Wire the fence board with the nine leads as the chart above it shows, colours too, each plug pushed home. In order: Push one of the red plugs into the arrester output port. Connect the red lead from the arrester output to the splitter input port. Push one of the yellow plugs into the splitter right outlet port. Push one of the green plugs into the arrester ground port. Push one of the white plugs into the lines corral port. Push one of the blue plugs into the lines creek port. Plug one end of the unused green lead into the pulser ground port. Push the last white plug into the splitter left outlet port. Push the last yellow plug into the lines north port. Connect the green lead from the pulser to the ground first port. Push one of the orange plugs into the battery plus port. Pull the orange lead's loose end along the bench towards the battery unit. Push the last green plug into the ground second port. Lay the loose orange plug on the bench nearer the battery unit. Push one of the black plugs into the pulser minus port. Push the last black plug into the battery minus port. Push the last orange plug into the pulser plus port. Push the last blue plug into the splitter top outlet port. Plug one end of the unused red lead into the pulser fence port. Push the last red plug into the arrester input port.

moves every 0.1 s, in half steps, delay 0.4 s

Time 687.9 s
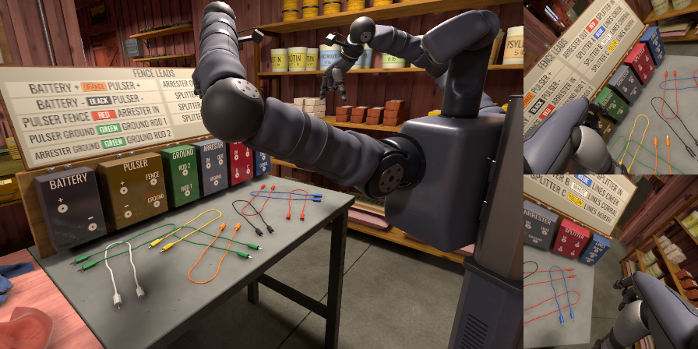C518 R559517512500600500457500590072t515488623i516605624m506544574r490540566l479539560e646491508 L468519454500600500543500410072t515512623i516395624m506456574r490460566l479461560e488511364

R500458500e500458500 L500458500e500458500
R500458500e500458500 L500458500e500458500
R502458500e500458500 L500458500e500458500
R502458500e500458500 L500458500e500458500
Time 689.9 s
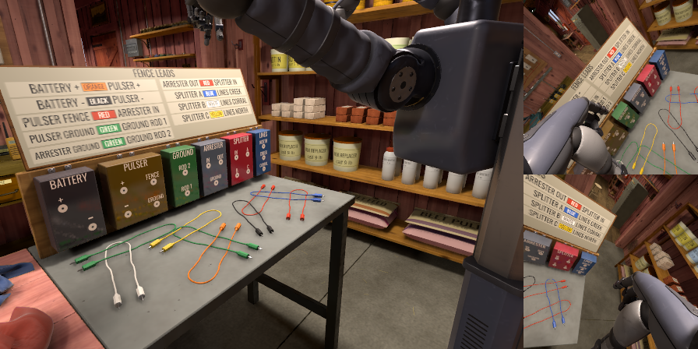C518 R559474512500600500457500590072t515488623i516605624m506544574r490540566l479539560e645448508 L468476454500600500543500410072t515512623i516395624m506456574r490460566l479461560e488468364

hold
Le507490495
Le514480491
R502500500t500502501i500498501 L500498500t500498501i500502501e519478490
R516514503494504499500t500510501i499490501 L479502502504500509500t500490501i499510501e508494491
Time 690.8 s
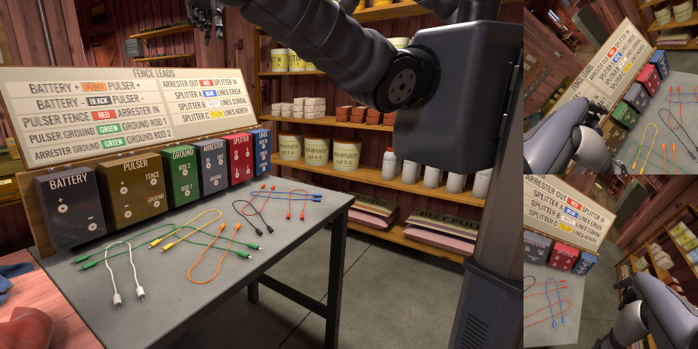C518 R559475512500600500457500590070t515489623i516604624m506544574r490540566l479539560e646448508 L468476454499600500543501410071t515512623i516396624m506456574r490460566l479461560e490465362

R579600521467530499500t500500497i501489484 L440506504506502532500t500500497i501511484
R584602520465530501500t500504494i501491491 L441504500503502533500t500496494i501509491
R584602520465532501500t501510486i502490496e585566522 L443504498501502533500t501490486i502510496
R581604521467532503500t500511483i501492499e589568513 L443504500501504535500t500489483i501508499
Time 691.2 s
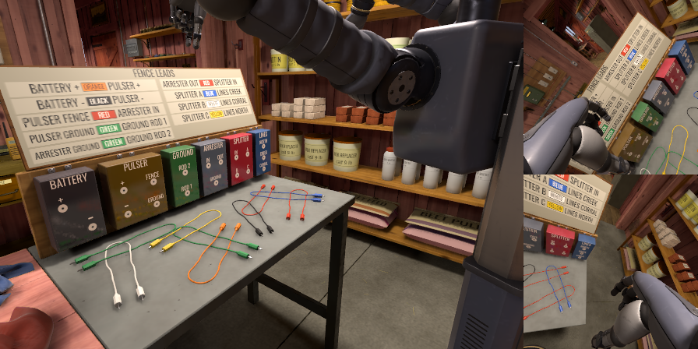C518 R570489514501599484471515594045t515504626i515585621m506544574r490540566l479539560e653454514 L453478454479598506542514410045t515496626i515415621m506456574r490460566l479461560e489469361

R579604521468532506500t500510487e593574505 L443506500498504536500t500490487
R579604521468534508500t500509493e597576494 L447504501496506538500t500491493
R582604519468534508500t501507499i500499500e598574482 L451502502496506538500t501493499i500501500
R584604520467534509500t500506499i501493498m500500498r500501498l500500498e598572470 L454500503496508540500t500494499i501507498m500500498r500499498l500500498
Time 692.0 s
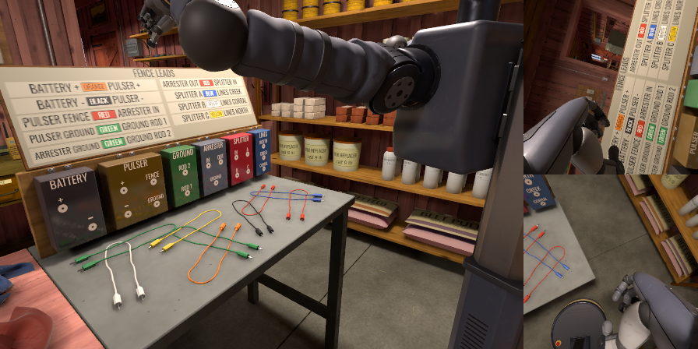C518 R604534522475578443512561579019t516522607i517569608m506544574r490540566l479539560e691485520 L427479455434574509523532408019t516478607i517431608m506456574r490460566l479461560e483485361

R568586516477530513500 L479502520486514546500
R554568514483524511500 L485502523486516546500
R539550508488518508500 L490504527484518546500
R522528505493510505500 L497504532484520548500
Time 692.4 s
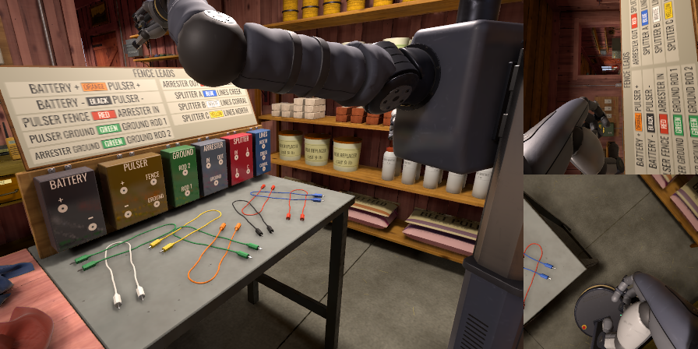C518 R621556525451561437523578558016t517525607i517569608m506544574r490541566l479539559e711499509 L418478458414550511505529405016t517475607i517431608m506457574r490459566l479461559e483490360

L507506536483522550500
L518508543481522551500
L527510545481524551500
L537516549481526551500
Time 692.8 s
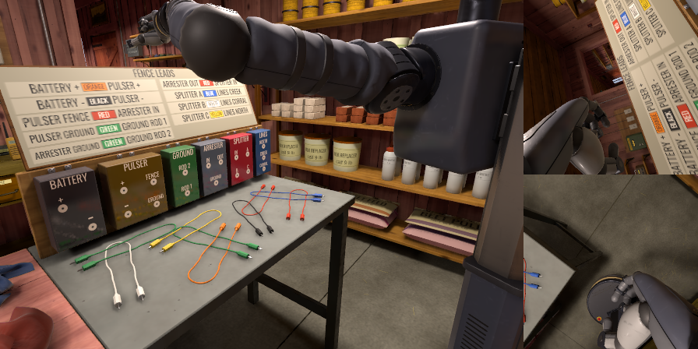C518 R631569528437549440525586544016t517525606i517569608m506544574r490540566l479539560e719504500 L415477463404519519485516403016t517475606i517431608m506456574r490459566l479461560e484489358

L545518550481528553500
L552522552479528553500
L559528551479528551500
L554528542485526544500
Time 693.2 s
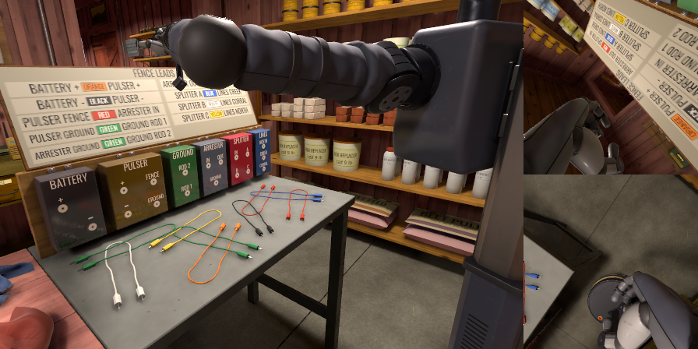C518 R631569528436548440525587543016t517525606i517569608m506544574r490540566l479539560e720504500 L420478473407486535466493406016t517475606i517431608m506456574r490459566l479461560e483491360

L545522530489520532500
R500500500 L538518522491516525500
L534520522491516525500
L546526526489522530500
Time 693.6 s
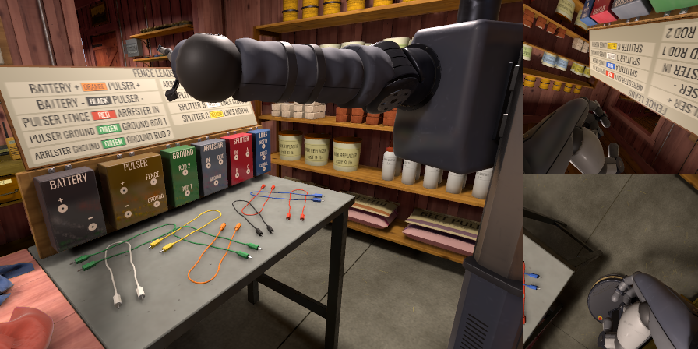C518 R631569528436548440525587544016t517525606i517569608m506544574r490540566l479539560e720504500 L433483485428460557455464418016t517475606i517431608m506456574r490459566l479461560e481496362

L567540532485530540500
L582552536484534548500
L587558533483536552500
L588564527483538550500
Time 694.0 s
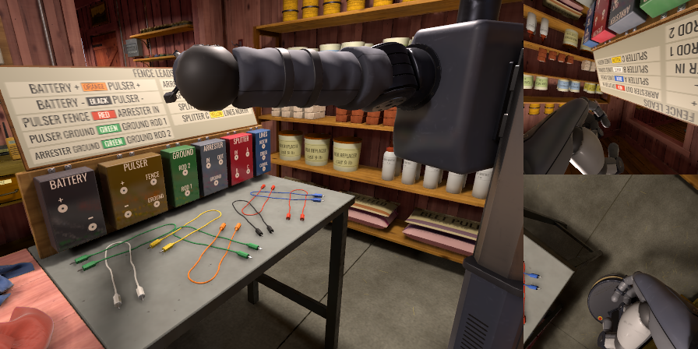C518 R631569528436548440525587544016t517525606i517569608m506544574r490540566l479539560e720504500 L442486491446452569454448428016t517475606i517431608m506456574r490459566l479461560e480500364

L588568519482540547500
L585570512482540547500
L581572505484540546500
Re502500500 L578574498485540544500e494502517
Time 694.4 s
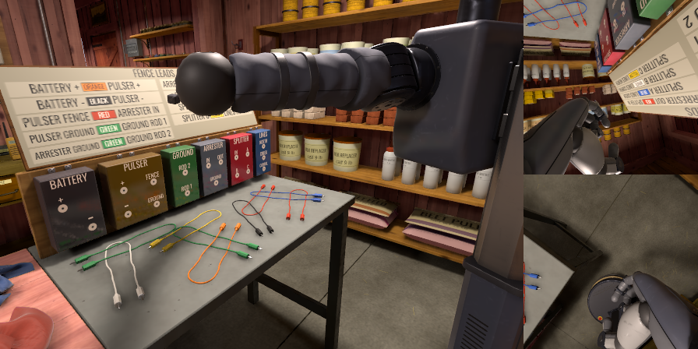C518 R631569528436548440525587544016t517525606i517569608m506544574r490540566l479539560e720504500 L461498499484448584461425447016t517475606i517431608m506456574r490459566l479461560e479502367

L573574491485540542500
L566574485485540540500
L562578478483542539500
L554574475484540537500
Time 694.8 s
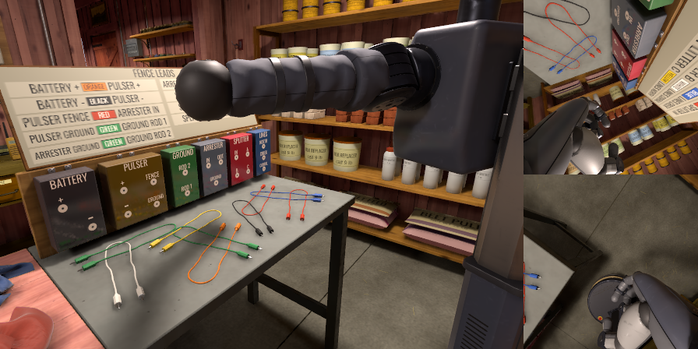C518 R631569528436548440525587544016t517525606i517569608m506544574r490540566l479539560e720504500 L482514501527461588478409466016t517475606i517431608m506456574r490459566l479461560e477504371

L547572469484540536500
L540572466484540536500
L533570462485538534500e495502515
Re500496500 L527566459485538532500e493496513
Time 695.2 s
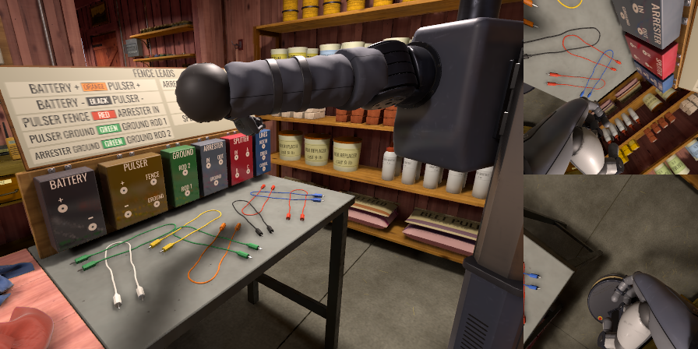C518 R631569528436548440525587543016t517525606i517569608m506544574r490540566l479539560e720504500 L497531497561484577499402481016t517475606i517431608m506456574r490459566l479461560e476505375

L522562456485538532500e497502514
L514560452483538531500
L508558451482536529500
L502554449484536529500
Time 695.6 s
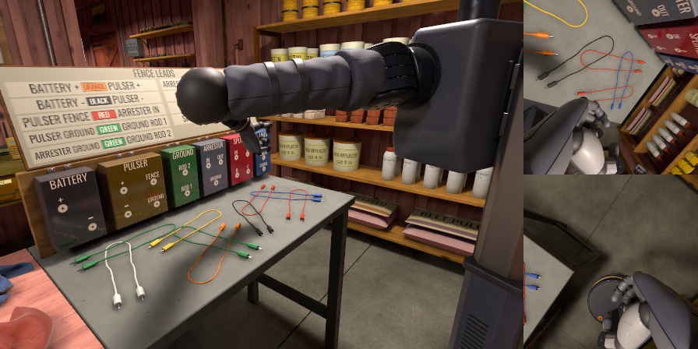C518 R631569528436548440525587544016t517525606i517569608m506544574r490540566l479539560e720504500 L506548488582510557520403489016t517475606i517431608m506456574r490459566l479461560e476507378

L497552448484536529500
L494538460485528521500
L498516481
hold
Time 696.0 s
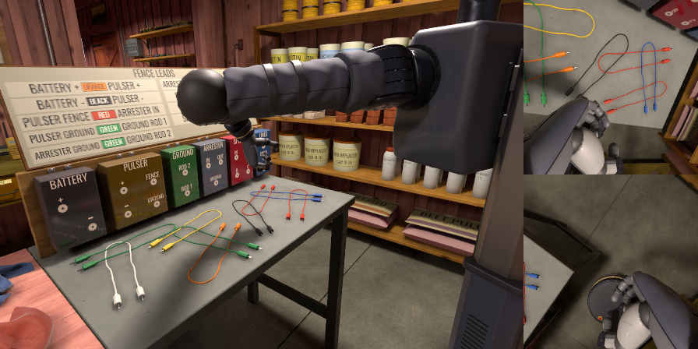C518 R631569528437548440525587544016t517525606i517569608m506544574r490540566l479539560e720503500 L509561478589533533537407492016t517475606i517431608m506456574r490459566l479461560e475507380

hold
L500500500
B501500503
B504500513
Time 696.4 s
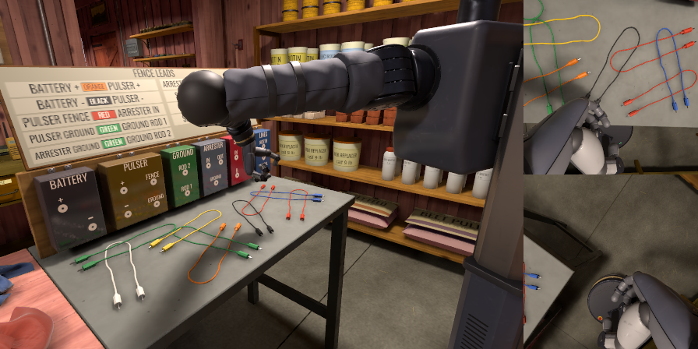C518 R631569528436548440525587544016t517525606i517569608m506544574r490540566l479539560e720503500 L508569469587548512549413492016t517475606i517431608m506456574r490459566l479461560e475508382

B509500528
R496500501 B514501542
L494502501 B518501554
L494502499 B521501562
R496500501 B523501568
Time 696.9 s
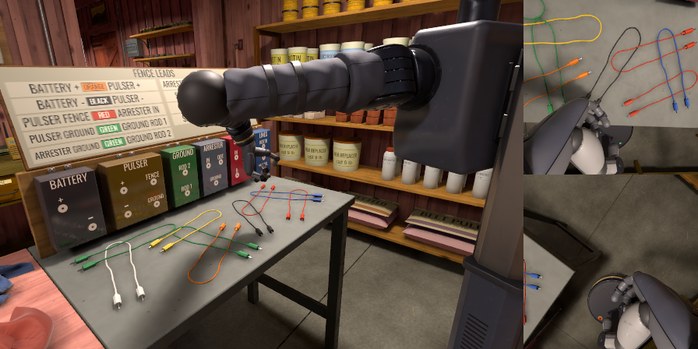C518 R629569529437548439524587544016t517525606i517569608m506544574r490540566l479539560e718504502 L507569468587548513549413493016t517475606i517431608m506456574r490459566l479461560e475508380

B525502572
B525502573
B524502570
B521501563
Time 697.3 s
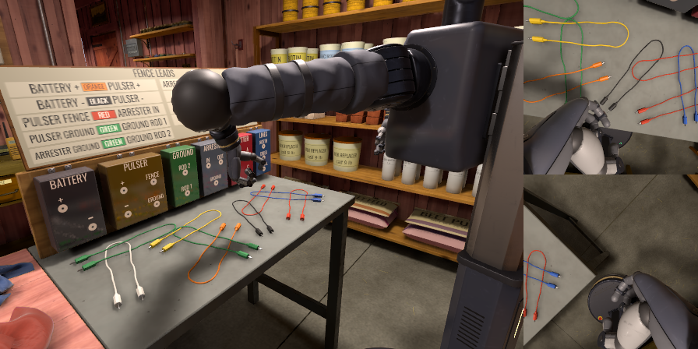C518 R606569536447548430517587547016t517525606i517569608m506544574r490540566l479539560e698504524 L495569458584548527550413500016t517475606i517431608m506456574r490459566l479461560e477508365

B519501555
B516501546
R504498499 B511501534
R504500501 B506500519
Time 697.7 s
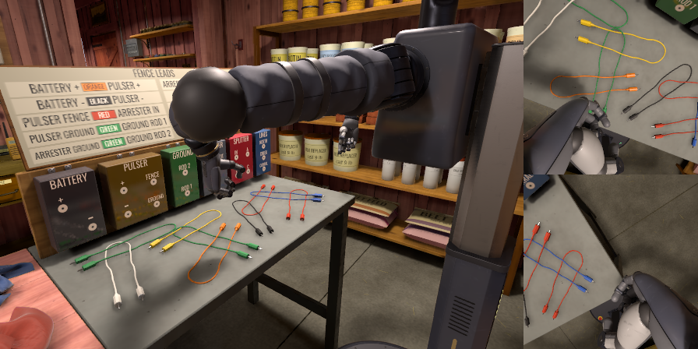C518 R572569541464548420506587550016t517525606i517569608m506544574r490540566l479539560e665504549 L481569440576548544548413511016t517475606i517431608m506456574r490459566l479461560e483508346

L504498503 B505500504
B514500492
R504500503 B528500481
L492504507498502500500 B542499473
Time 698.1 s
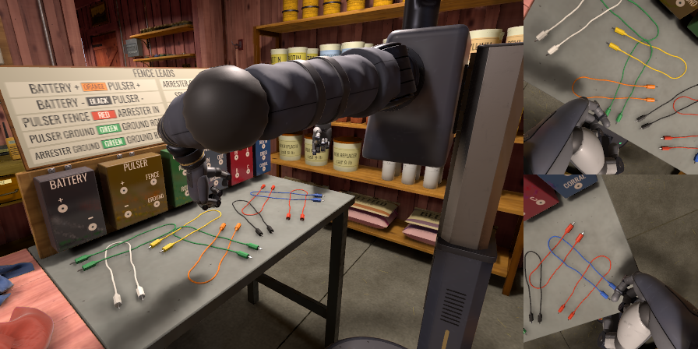C518 R551569539475548416500587550016t517525606i517569608m506544574r490540566l479539560e640504560 L474569427569548554546413517016t517475606i517431608m506456574r490459566l479461560e490508334

R490506508 L488506510 B548499468
B547499470
B538499476
B523500485
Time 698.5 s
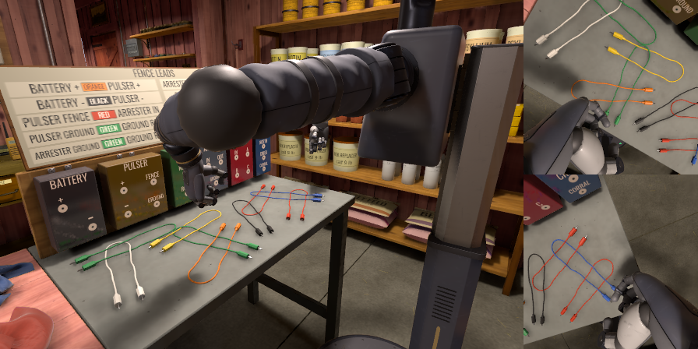C518 R548568541475549416499586550016t517525606i517569608m506544574r490540566l479539560e637504563 L472569428569548555547413517016t517475606i517431608m506456574r490459566l479461560e483508339

R508494491
hold
L504498493
hold
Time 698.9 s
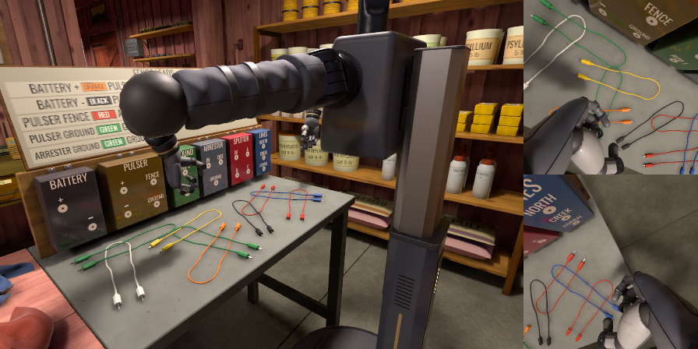C518 R540570560468548418504587549016t517525606i517569608m506544574r490540566l479539560e633504570 L453570455574548546548413514016t517475606i517431608m506456574r490459566l479461560e460508361

hold
hold
hold
hold
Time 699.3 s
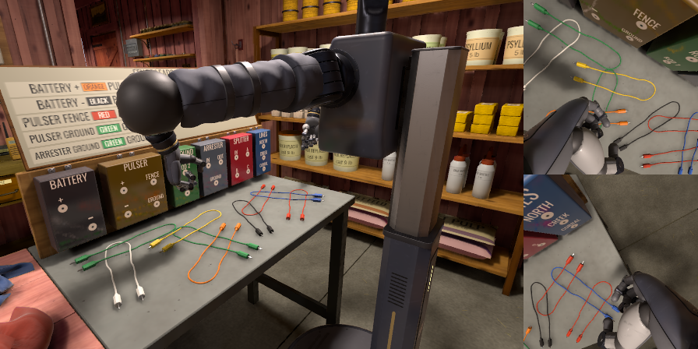C518 R541569560467548419504587550016t517525606i517569608m506544574r490540566l479539560e633504571 L453569456574548546548413513016t517475606i517431608m506456574r490459566l479461560e458508363

hold
hold
R490508498506512499500
R483516492515526499500
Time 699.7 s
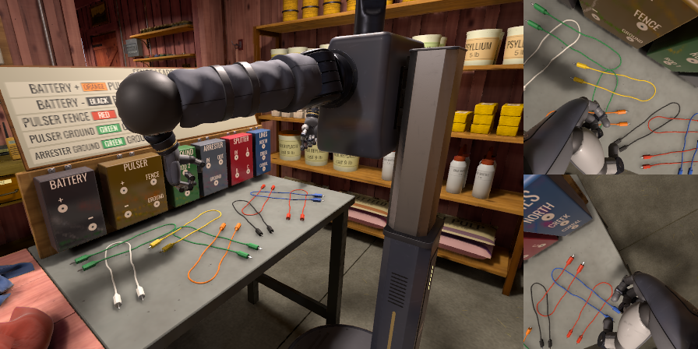C518 R541569560467548419505587550016t517525606i517569608m506544574r490540566l479539560e633504571 L453569456574548546548413513016t517475606i517431608m506456574r490459566l479461560e458508363

R476522487523540497500
R469524483530550494500
R461524482533556491500
R459526483531558488500
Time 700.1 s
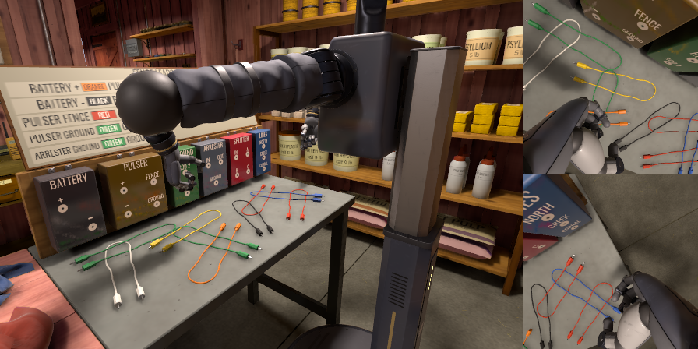C518 R540570560464550421506586551016t517525606i517569608m506544574r490540566l479539560e633504571 L453569456574548546548413513016t517475606i517431608m506456574r490459566l479461560e458508363

R456524485532562486500
R455522482532566482500
R453522482531566478500
R451524481528566475500
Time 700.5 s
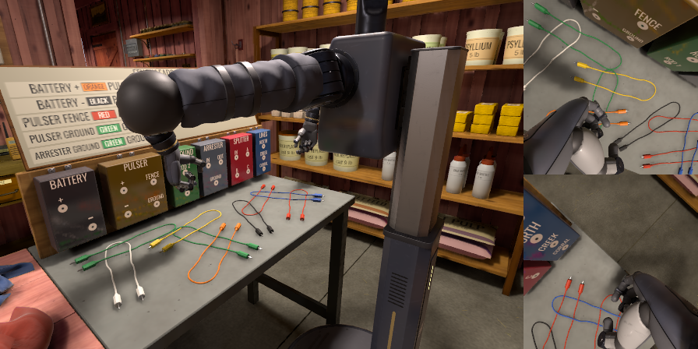C518 R534575558447563444526575561016t517525606i517569608m506544574r490540566l479539560e629504573 L453569456574548546548413513016t517475606i517431608m506456574r490459566l479461560e458508363

R450528483526564473500
R453534482523564468500
R455546480518562465500e348538443
R455560480514562464500e359524431
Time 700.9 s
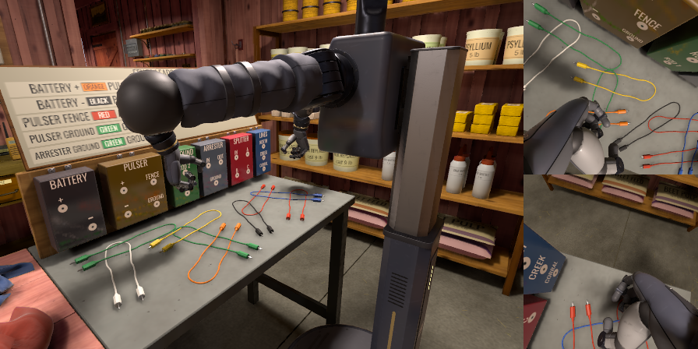C518 R523581556441581494566552554016t517525606i517569608m506544574r490540566l479539560e601509579 L453569456574548546548413513016t517475606i517431608m506456574r490459566l479461560e458508363

R463572484511556468500e377518425
R471578490506550471500e405534425
R484572497503540478500
R496558501501528484500
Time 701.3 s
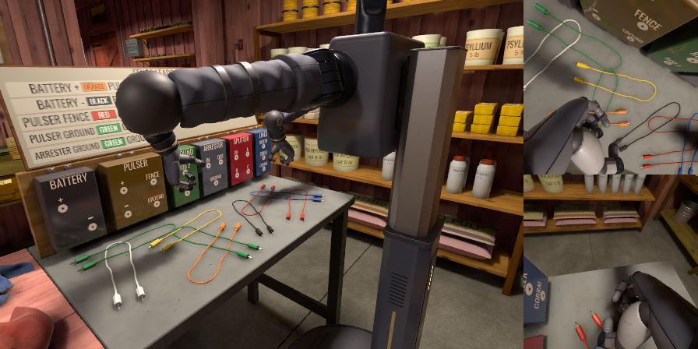C518 R513589553468589531594526522016t517525606i517569608m506544574r490540566l479539560e566517571 L453569456574548546548413513016t517475606i517431608m506456574r490459566l479461560e458508363

R500534502500514492500
hold
hold
R505510507500500502500
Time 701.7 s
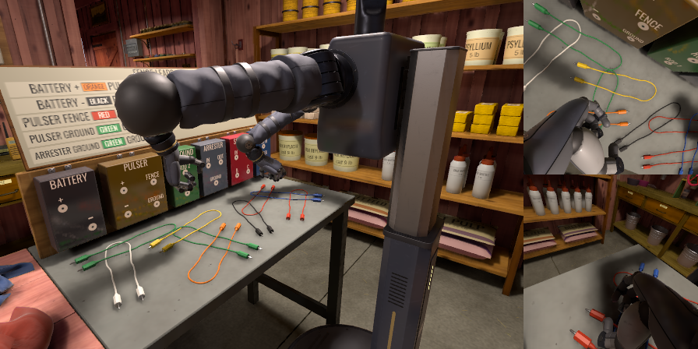C518 R508606551503591542599504486016t517525606i517569608m506544574r490540566l479539560e545524555 L452570456574548546548413513016t517475606i517431608m506456574r490459566l479461560e458508363

R510520512500502502500
R512528513
R510530510500502500500
R505526505
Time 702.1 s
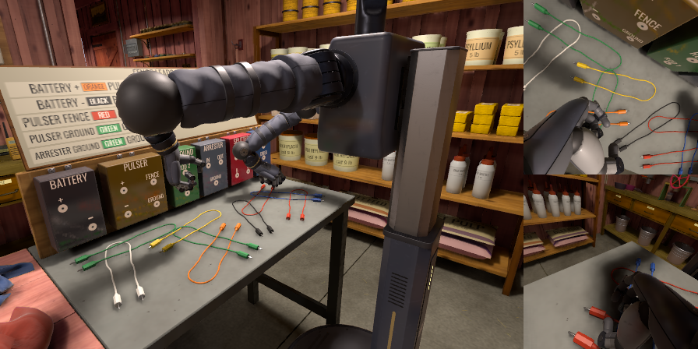C518 R509610551509591541598500479016t517525606i517569608m506544574r490540566l479539560e542528552 L453569456574548546548413513016t517475606i517431608m506456574r490459566l479461560e458508363

R502518500
R500510500i500500499
hold
hold
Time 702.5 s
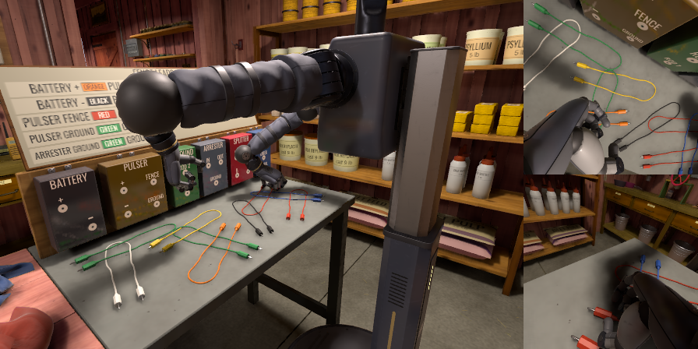C518 R511615554509591541598500478016t517525606i517569608m506544574r490540566l479539560e544531552 L453569456574548546548413513016t517475606i517431608m506456574r490459566l479461560e458508363

hold
Rt500505500i500495500
hold
hold
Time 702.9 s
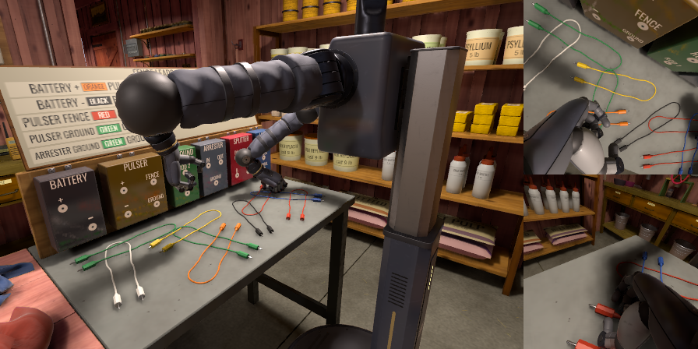C518 R511618554509591541597500478016t517525606i517569607m506544574r490540566l479539560e544533550 L453569456574548546548413513016t517475606i517431608m506456574r490459566l479461560e458508363

Ri500495500
Rt500501500
Rt500502500i500495500
Rt500503500i500495500
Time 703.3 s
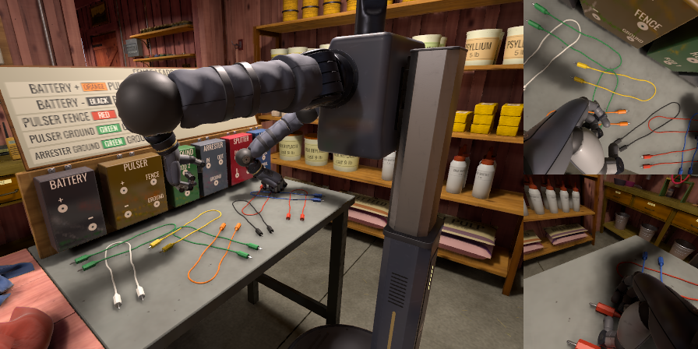C518 R511618554509591541597500478013t517527606i517567607m506544574r490540566l479539560e544533550 L453569456574548546548413513016t517475606i517431608m506456574r490459566l479461560e458508363

Rt500504500i500495500
Rt501502500i501495500
Rt501503498i501496498m500500499r500500499l500500499
Rt501508496i502492495m500500497r500500497l500500497
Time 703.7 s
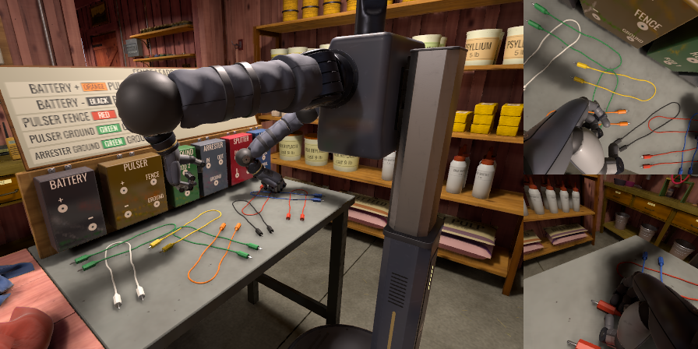C518 R511618554509591541597500478007t517531606i518561608m506543574r490540566l479539560e544533550 L453569456574548546548413513016t517475606i517431608m506456574r490459566l479461560e458508363

Rt501512493i502489492l501500497
Rt501513494i502488493m500500497r500500497
Rm500500497r500500497l501501498
Rt501508497i502491496m500500497l501501498
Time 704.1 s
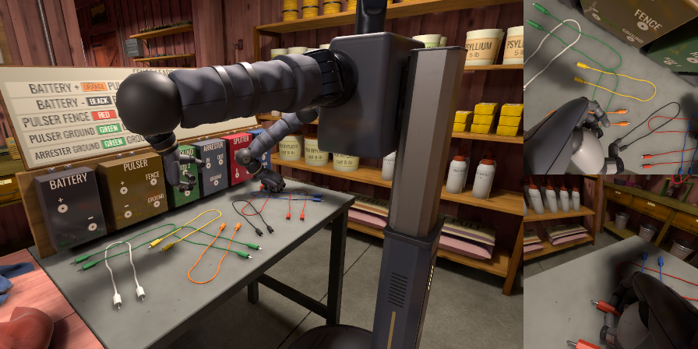C518 R511618554509591541597500478004t518532607i519558609m506543574r490540566l478539560e544533550 L453569456574548546548413513016t517475606i517431608m506456574r490459566l479461560e458508363

Rt501505498i501494498m500500497r500500497l500500498
Rm500500497r500500497l500500498
Rm500500497l500500498
Rm500500497r500501497l500501498
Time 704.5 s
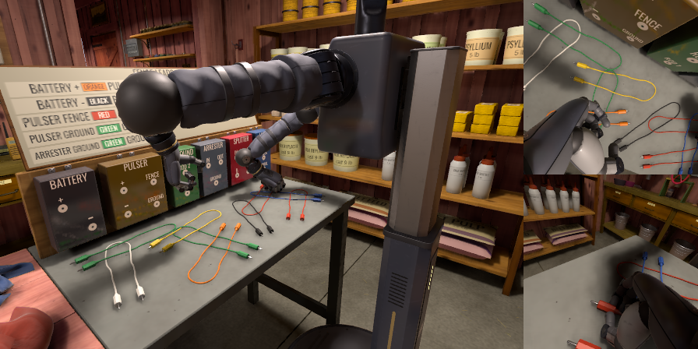C518 R511618554509591541597500478001t517534606i519557607m506544570r490540562l479540556e544533550 L453569456574548546548413513016t517475606i517431608m506456574r490459566l479461560e458508363

R500494500502498502500t501508496i502491495l500501498
R500482500501494504500t501509495i502490494m500501498
R498464498501486506500t501510495i502489494r500501499l500501499
R495446495500478508500m500501498l500501499
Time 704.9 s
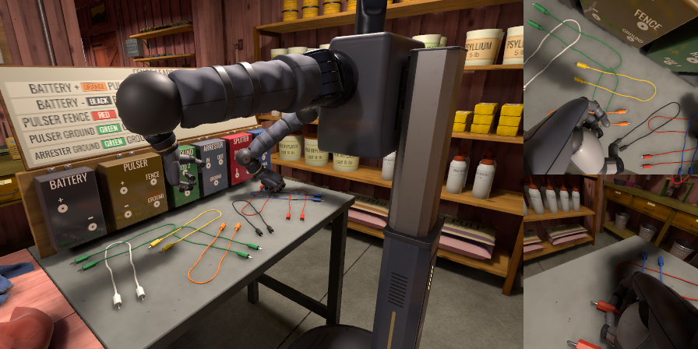C518 R511618554509591541597500478002t518534606i518558609m506544566r490540559l479540554e544533550 L453569456574548546548413513016t517475606i517431608m506456574r490459566l479461560e458508363

R486432481501470515500r499501499
R472422457502460521500t501511495i502488494r499501499
R458424436499454522500
R447436423497452522500t502513494i503486492
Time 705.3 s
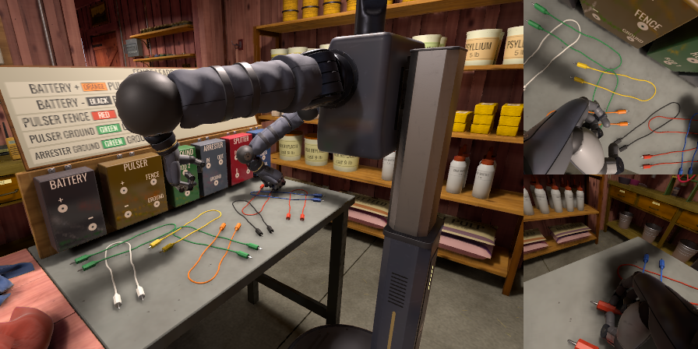C518 R510614554504591542599503483002t518534606i518557608m506544564r490541557l478541552e545529554 L453569456574548546548413513016t517475606i517431608m506456574r490459566l479461560e458508363

R437446421495454522500i503487492r500501499
R428448425492454521500t501510495i502489494
R419450436490452520500
R415454447490452520500
